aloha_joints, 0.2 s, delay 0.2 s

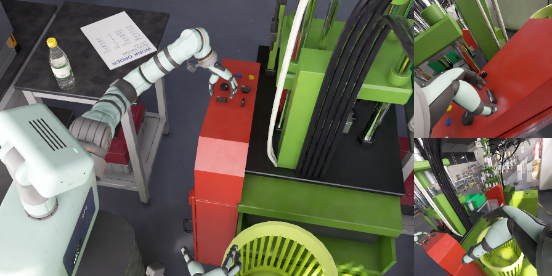R joints 69 44 -7 123 -129 97 -118, 423 -44 1241, -18 87 -47, 98 18 -4, 81, tips 13 -10 103, 18 89 104, 3 90 105. L joints -3 62 50 92 119 -112 29, 357 589 993, 0 -27 -96, -100 -7 1, 46, tips 13 -10 104, 18 -69 105, 3 -68 105. Torso joints 227. Camera 470 -361 2054, -10 58 -81, 98 17 0
[-0.056, 1.082, 0.873, 1.597, 2.075, -1.951, 0.503, 0.57, 0.013, -0.010, 0.104, 0.018, -0.069, 0.105, 0.003, -0.068, 0.105, 1.199, 0.774, -0.121, 2.148, -2.250, 1.685, -2.062, 1.00, 0.013, -0.010, 0.103, 0.018, 0.089, 0.104, 0.003, 0.090, 0.105, 0.227]

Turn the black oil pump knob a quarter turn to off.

[-0.044, 1.050, 0.862, 1.587, 2.093, -1.958, 0.426, 0.19, 0.013, -0.022, 0.104, 0.018, -0.059, 0.105, 0.003, -0.061, 0.105, 1.199, 0.775, -0.120, 2.150, -2.250, 1.685, -2.061, 1.00, 0.013, -0.010, 0.103, 0.018, 0.089, 0.104, 0.003, 0.090, 0.105, 0.227]
